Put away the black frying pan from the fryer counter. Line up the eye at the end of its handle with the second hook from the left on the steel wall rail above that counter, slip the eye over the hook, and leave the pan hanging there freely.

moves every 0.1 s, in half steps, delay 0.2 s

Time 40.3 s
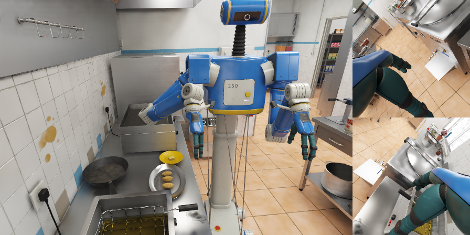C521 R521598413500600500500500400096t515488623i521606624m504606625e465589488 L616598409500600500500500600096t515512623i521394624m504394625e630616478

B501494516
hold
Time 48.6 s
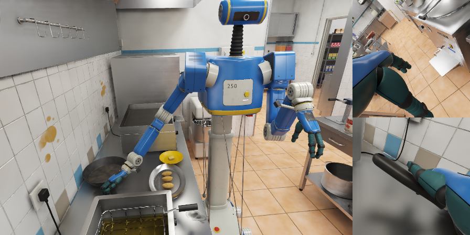C521 R411695455492588453412472462000t565596579i523581605m505584611e480605529 L622598411500600500492500600096t515512623i521394624m504394625e630616481

R504500501500500500500t500499501
Rt500499502
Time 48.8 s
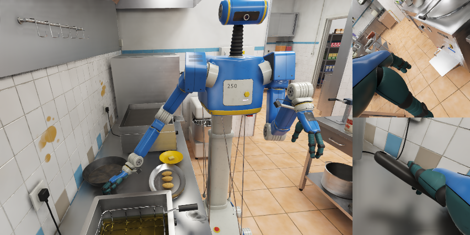C521 R411696455492588453412471462000t565596579i523581605m505584611e481605528 L622598411500600500492500600096t515512623i521394624m504394625e630616481

hold
Rt500499501i499487493m500486492
hold
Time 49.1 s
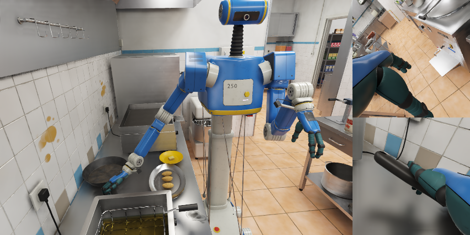C521 R411696455492588452412471462000t564596579i523581605m505584611e481605528 L622598411500600500492500600096t515512623i521394624m504394625e630616481

Ri500488492m500486492
Ri500490491m500488490
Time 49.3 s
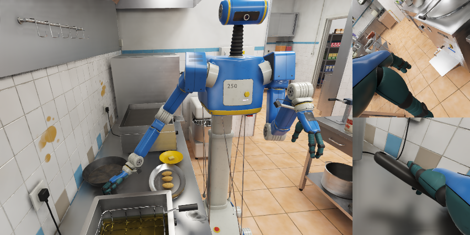C521 R411696455492588452412471462000t565596579i523577603m505581610e481605528 L622598411500600500492500600096t515512623i521394624m504394625e630616481

Ri500491491m500490490
Ri500492490m500491489
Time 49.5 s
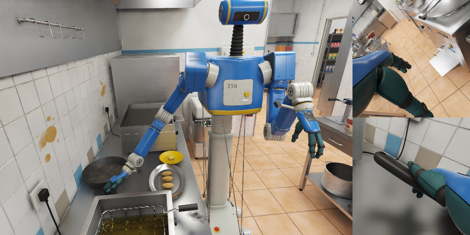C521 R411696455492588452412471462000t564596579i522568598m505570603e481605528 L622598411500600500492500600096t515512623i521394624m504394625e630616481

Ri500495493m500493489
Ri500501502m500493489
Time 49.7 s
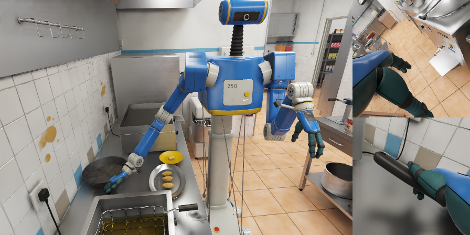C521 R411696455492588452412471462000t564596579i522561591m505563596e481605528 L622598411500600500492500600096t515512623i521394624m504394625e630616481

Rm500493488
Rm500493488
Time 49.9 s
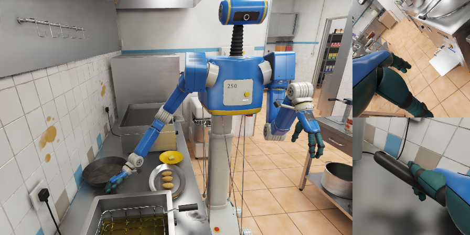C521 R411696455492588452412471462000t564597578i522558587m505558590e480605528 L622598411500600500492500600096t515512623i521394624m504394625e630616481

Ri500499499m500497495
Rm500500499
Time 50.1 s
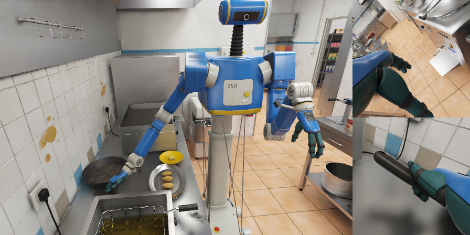C521 R411696455492588452412471462000t564596578i522559590m505554582e480605528 L622598411500600500492500600096t515512623i521394624m504394625e630616481

Ri500498497m500500499
Ri500498497
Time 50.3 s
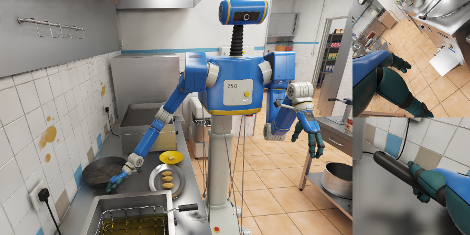C521 R412696455492588452412471462000t564596578i522560590m505550578e480605528 L622598411500600500492500600096t515512623i521394624m504394625e630616481

R501500502i500497496m500499497
Ri500497496m500499497
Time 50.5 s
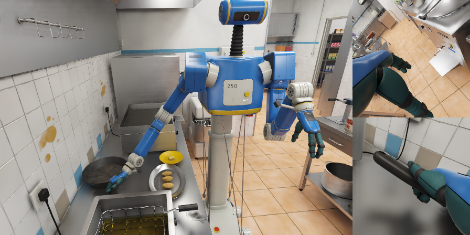C521 R412696455492587452412471462000t564596578i522558589m505550579e480605528 L622598411500600500492500600096t515512623i521394624m504394625e630616481

Ri500497496m500499497
Ri500498496m500499496
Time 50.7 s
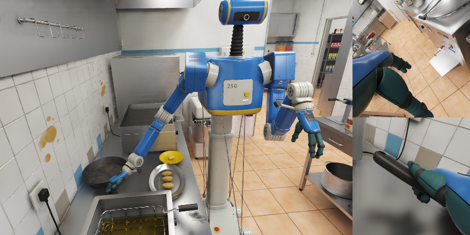C521 R412696455492587452412471462000t565596578i522556587m505550578e480605528 L622598411500600500492500600096t515512623i521394624m504394625e630616481

Ri500498496
Ri500498496m500499496
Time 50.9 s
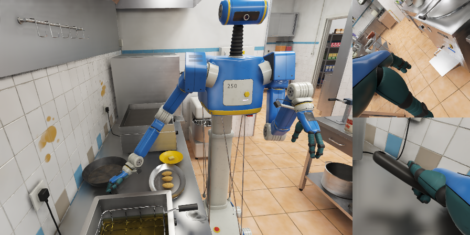C521 R412696455492588452412471462000t565596578i522555585m505549577e480605528 L622598411500600500492500600096t515512623i521394624m504394625e630616481

Ri500498496m500499496
Ri500498496
Ri500498496m500499496
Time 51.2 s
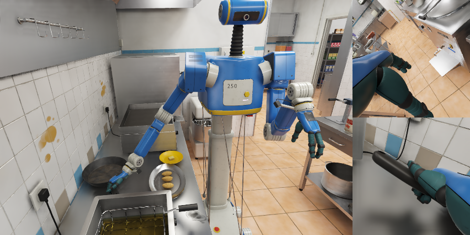C521 R412696455492587452412471462000t565596578i522553584m505548576e480605528 L622598411500600500492500600096t515512623i521394624m504394625e630616481

R501496502i500498496
R506488502i500498496m500499496
R508476502i500498496
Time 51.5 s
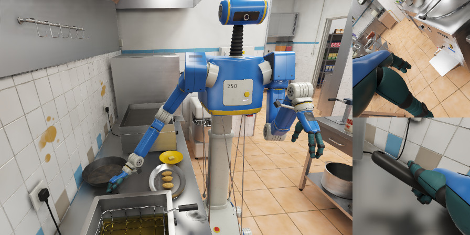C521 R412696455492587452412471462000t565596578i522552583m505547575e480605528 L622598411500600500492500600096t515512623i521394624m504394625e630616481

R510458501501502504500m500500496
R511446499499502510500i500498496m500500496
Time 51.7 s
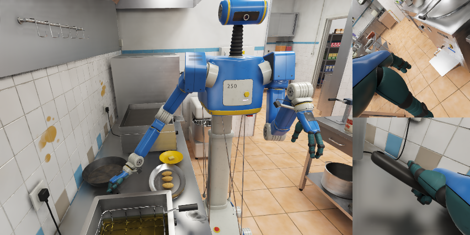C521 R412696455492588452412472462000t565596578i522551583m505546574e481605528 L621598411500600500492500600096t515512623i521394624m504394625e630616481

R511444499497504518500
R508448500495506524500m500500496
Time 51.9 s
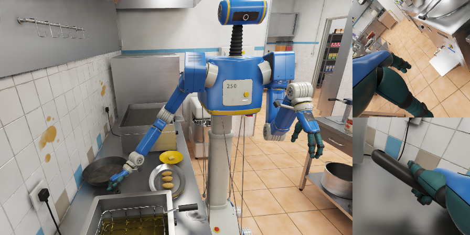C521 R413692455491587452412470463000t565597577i522550582m505545574e484606531 L621598411500600500492500600096t515512623i521394624m504394625e630616481

R507456498496508528500i500498496m500500495
R505462497495508532500i500499495
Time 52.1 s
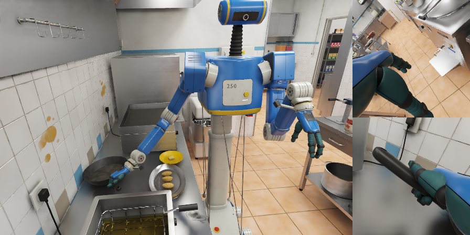C521 R414687454486585450413465465000t563598577i522549582m505544574e490608534 L621598411500600500492500600096t515512623i521394624m504394625e630616481

R505464497497508532500i500499495m500501494
R505462497497508532500i500499495m500501494
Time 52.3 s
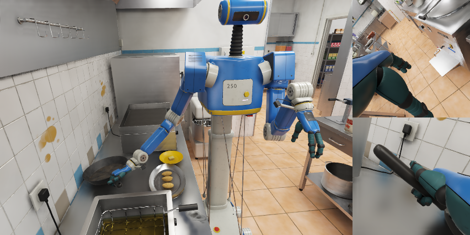C521 R414684454477582447416456469000t560600576i522547581m505542573e496611534 L621598411500600500492500600096t515512623i521394624m504394625e630616481

R506454493497508530500i500499495
R506448495502508530500i500499496m500501494
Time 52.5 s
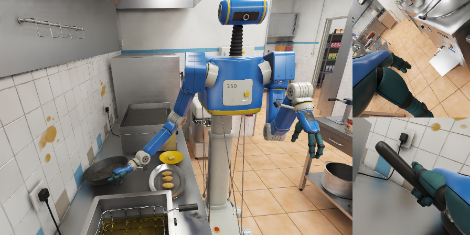C521 R414681453468578445419448473000t556602575i522546580m505541572e501613533 L621598411500600500492500600096t515512623i521394624m504394625e630616481

R507442496506506523500i500499496
R509440497510502515500i500499495m500502493
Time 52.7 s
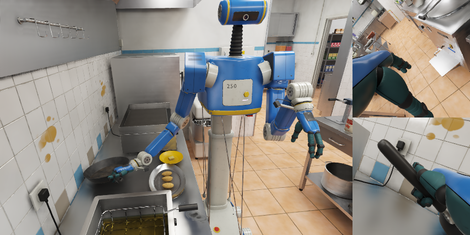C521 R414677453461573444423441477000t554603575i522545579m505540572e504615531 L621598411500600500492500600096t515512623i521394624m504394625e630616481

R509444498m500502493
R506454500510500507500i500499495
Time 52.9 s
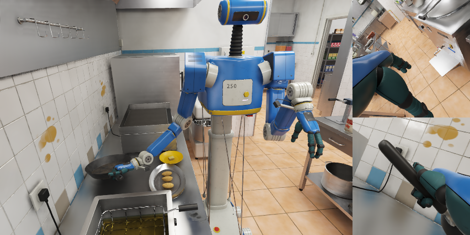C521 R414672452456570444426436479000t554603575i522544578m505539571e509616530 L621598411500600500492500600096t515512623i521394624m504394625e630616481

R504470501m500502493
Ri500499495
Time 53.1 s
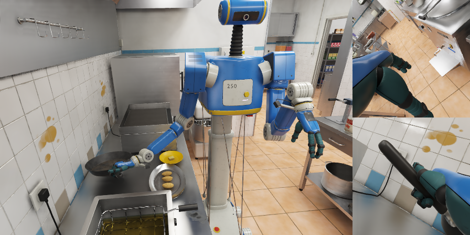C521 R414667451455570444427436478000t554603575i522543577m505538570e512616531 L621598411500600500492500600096t515512623i521394624m504394625e630616481

Rm500503493
hold
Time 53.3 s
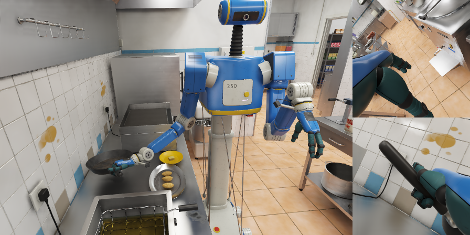C521 R414665451454570445427435479000t554603575i522542577m505537569e514617531 L621598411500600500492500600096t515512623i521394624m504394625e630616481

Ri500500495m500503493
R503492503511500505500
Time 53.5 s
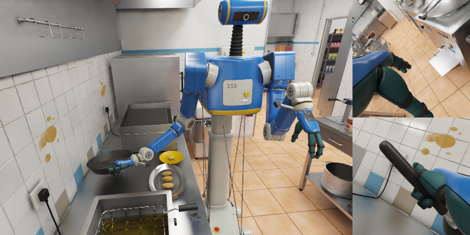C521 R414665451454570445427435479000t554603575i521541576m506536569e514617531 L621598411500600500492500600096t515512623i521394624m504394625e630616481

R503488503m499503493
R497470503512506503500i500500495
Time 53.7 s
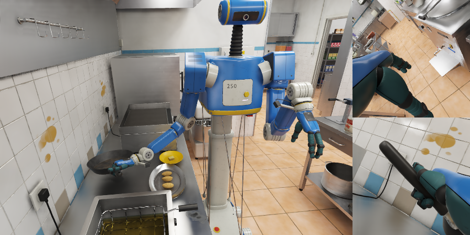C521 R414665451454570445427435479000t554603576i521541576m506536568e513617531 L621598411500600500492500600096t515512623i521394624m504394625e630616481

R490448505512512503500m499504492
R484422506512520503500
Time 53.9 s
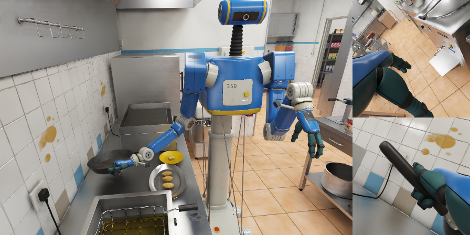C521 R414665451454570445427435479000t554603576i521541576m506536568e514617531 L621598411500600500492500600096t515512623i521394624m504394625e630616481

R481406509510526503500m500504492
R476390510510532503500
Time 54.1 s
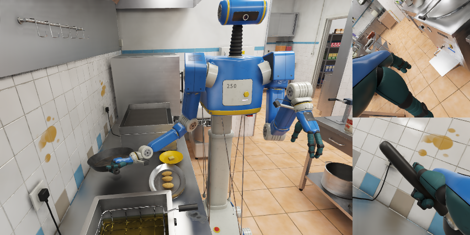C521 R412660451452570447426436482000t554603576i521541576m505536568e517618527 L621598411500600500492500600096t515512623i521394624m504394625e630616481

R473384513510534503500i500500495
R471378512510536503500e533492331
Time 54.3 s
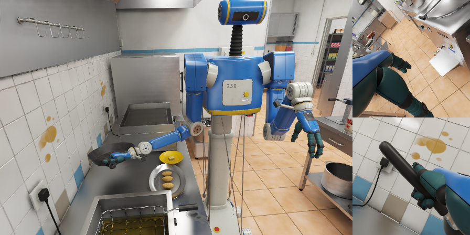C521 R409651452448570452424436489000t555602576i521540576m506535567e525621518 L621598411500600500492500600096t515512623i521394624m504394625e630616481

R471376512510536501500e514478331
R469374512508538500500i501500495e497460318
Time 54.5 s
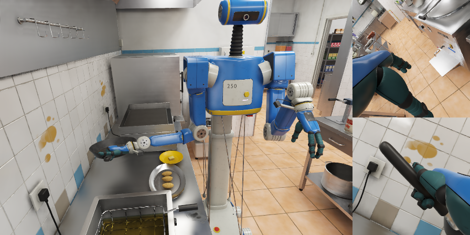C521 R406640453443570457423436497000t555602576i521540575m506535567e530622503 L621598411500600500492500600096t515512623i521394624m504394625e630616481

R469374512508538500500e484434301
R470372510509538498500e469406293
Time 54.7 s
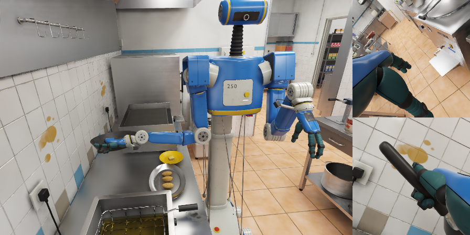C521 R403629454438570464423436506000t555602576i521540575m506535567e532620488 L621598411500600500492500600096t515512623i521394624m504394625e630616481

R471374508511536499500i500500494m499504492e458386310
R472374509509536497500e453374336
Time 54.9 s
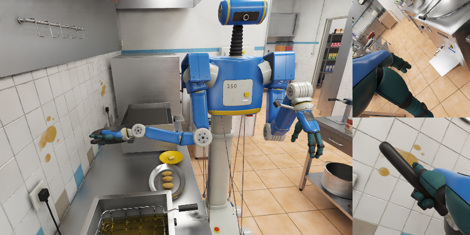C521 R399618456434570471425436517000t555602576i522540575m506535567e531615471 L621598411500600500492500600096t515512623i521394624m504394625e630616481

R474370511509536497500e451360356
R480368517509538497500e454344372
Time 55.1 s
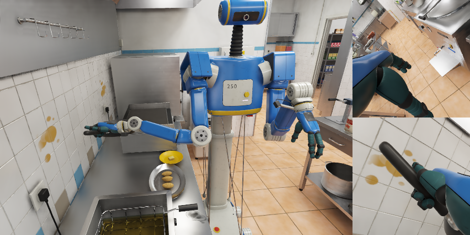C521 R396607457432570479427437525000t555602576i522539575m506535566e528606453 L621598410500600500492500600096t515512623i521394624m504394625e630616481

R486366521511538499500e456324387
R493366523511538499500e464306404
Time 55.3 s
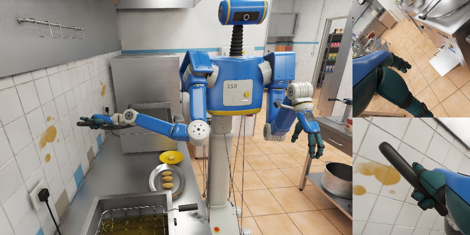C521 R393596458431571486430438534000t555602576i522539574m506535566e523594440 L621598410500600500492500600096t515512623i521394624m504394625e630616481

R499366525509536497500e466286423
R504368528509536497500e472264446
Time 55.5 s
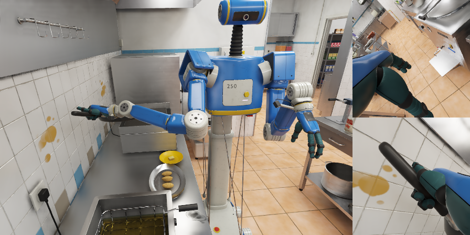C521 R391585461429570495435437543000t555602576i522539574m506535566e520580429 L621598411500600500492500600096t515512623i521394624m504394625e630616481

R509372534511534497500
R513372535511534497500
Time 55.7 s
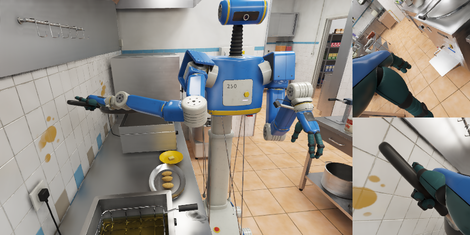C521 R391574463429571504440437550000t555602576i522539574m506535566e517562422 L621598411500600500492500600096t515512623i521394624m504394625e630616482

R517374541511534497500
R519376541510534495500
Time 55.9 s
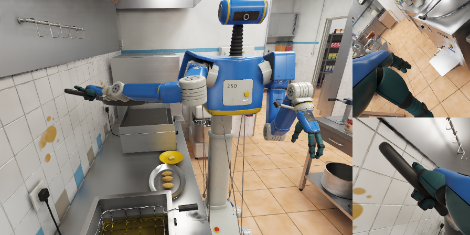C521 R391562466429570513447436556000t555602576i522539574m506535566e516541418 L621598410500600500492500600096t515512623i521394624m504394625e630616482

R519378543510534495500
R519378543508534494500
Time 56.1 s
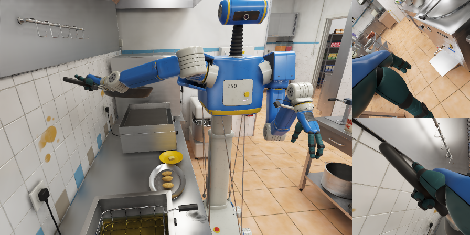C521 R392551470430569521454435561000t555602576i522539574m506535566e514517421 L621598411500600500492500600096t515512623i521394624m504394625e630616482

R519380543508536494500
R517380541509536492500e484390591
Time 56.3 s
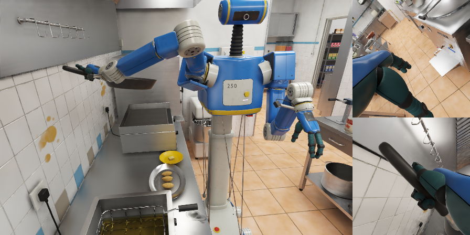C521 R394540474433568529462435565000t555602576i522539574m506535566e513498428 L621598411500600500492500600096t515512623i521394624m504394625e630616482

R518378539507536492500e481410584
R516386536507532492500e485438564
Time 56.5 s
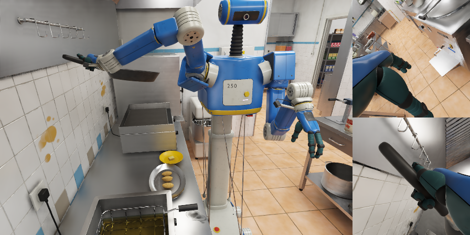C521 R395529478437568537470434569000t555602576i522539574m506535566e512488434 L621598411500600500492500600096t515512623i521394624m504394625e630616482

R517398534507528492500e486466540
R514414529507524492500e485476531
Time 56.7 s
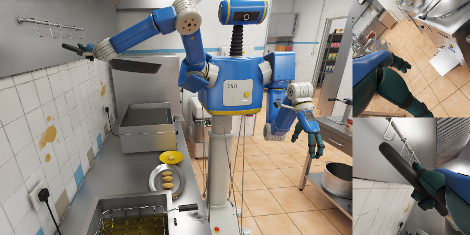C521 R396518482441568544479434572000t555602576i522539574m506534566e511479442 L621598411500600500492500600096t515512623i521394624m504394625e630616481

R512430522505520491500m500504493e482484524
R509444517505514491500e484488518
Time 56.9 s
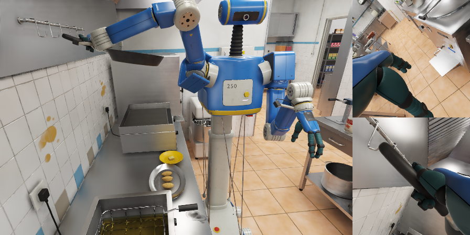C521 R398509485446567550485434573000t555602576i522539574m506534566e510475446 L621598411500600500492500600096t515512623i521394624m504394625e630616481

R509458513505510491500e487492515
R507472511m499504493e490494512
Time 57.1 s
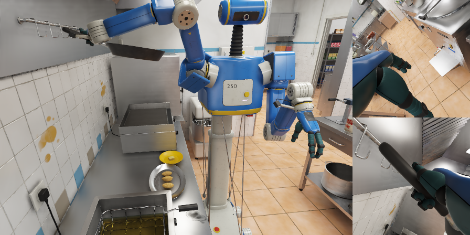C521 R398503487449567554490433574000t556602576i522539574m506534566e509474448 L621598411500600500492500600096t515512623i521394624m504394625e630616481

Ri500500494e491494508
Re494494507
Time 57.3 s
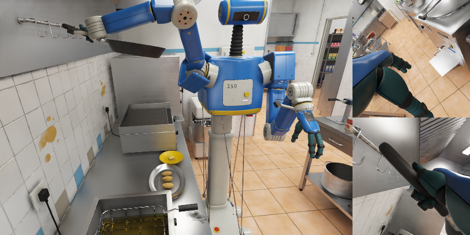C521 R398500488450566556492433573000t556602576i522539574m506534565e508473449 L621598411500600500492500600096t515512623i521394624m504394625e630616481

Rm499504493e494496507
Re493496508
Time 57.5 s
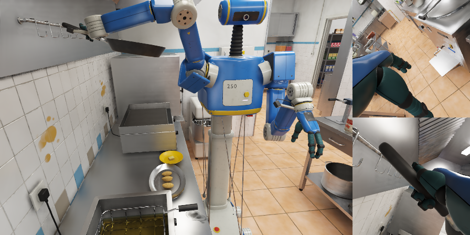C521 R398500488450566556493432573000t556602576i522539574m506534565e508473449 L621598411500600500492500600096t515512623i521394624m504394625e630616481

Re493496508
Rm499504493e493494508
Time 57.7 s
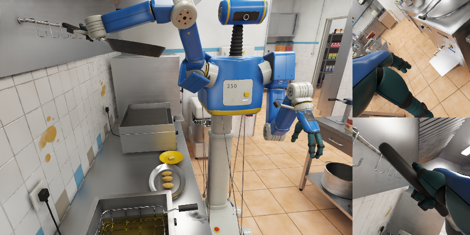C521 R398500488450566556493432573000t556602576i522538573m506534565e508473449 L621598411500600500492500600096t515512623i521394624m504394625e630616482

R511494505e496494507
Re498494508
Re495494509
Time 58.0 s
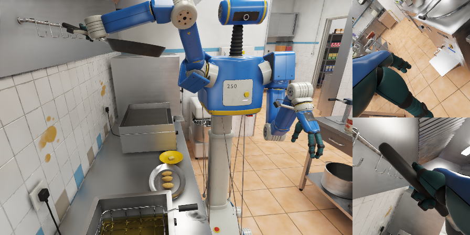C521 R398500488450566556493432573000t556602576i522538573m506534565e508473449 L621598411500600500492500600096t515512623i521394624m504394625e630616481

Re493494510
Re493494510
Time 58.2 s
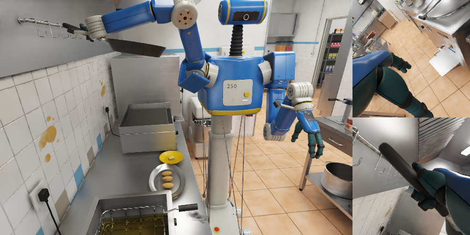C521 R399500488450566556493432573000t556602576i522538573m506534565e509473449 L621598411500600500492500600096t515512623i521394624m504394625e630616482

Re493494508
Re493494508
Rm500504493e493494508
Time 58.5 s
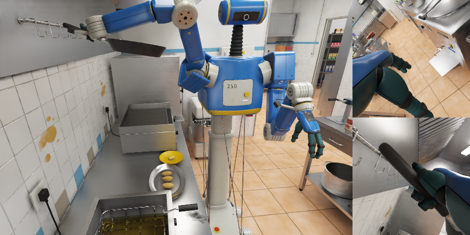C521 R399500488450566556493432573000t556602576i522538573m506534565e509473449 L621598411500600500492500600096t515512623i521394624m504394625e630616481

Re493494510
R498494508503498488500e487496509
R486494511507496490500e481498509
R475494515510492488500m499504493e475502507
